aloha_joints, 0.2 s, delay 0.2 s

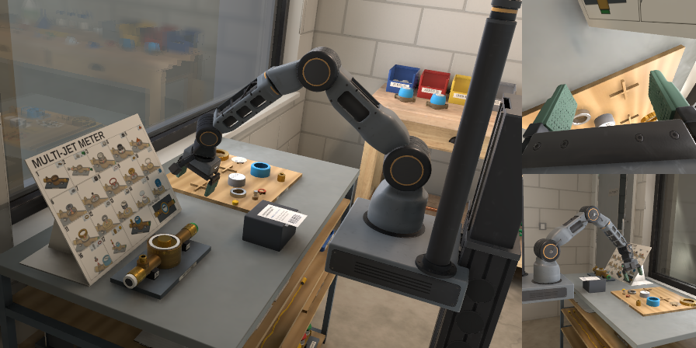R joints -7 45 88 -26 34 -56, 626 27 83, 29 -21 -93, 95 -6 31, 94. Torso joints 523. Base. Camera -25 1240 694, 32 -87 -38, -92 -39 10
[-0.130, 0.785, 1.543, -0.461, 0.590, -0.986, 1.00, 0.523, 0.000, 0.000, 0.000]

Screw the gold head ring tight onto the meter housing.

[0.033, 0.844, 1.489, -0.636, 0.479, -1.251, 1.00, 0.523, 0.000, 0.000, 0.000]
